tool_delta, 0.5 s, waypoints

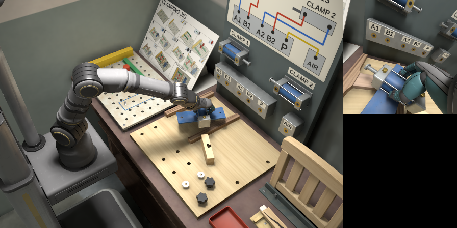R 120 955 957, -4 94 34, 99 0 13, 33, tips 13 16 105, 18 61 105, 4 62 105. Base. Camera 1078, 0 71 70, 100 0 0

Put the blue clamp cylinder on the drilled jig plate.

R636337537514500464485t504533488i499479493m500488496 B500500500
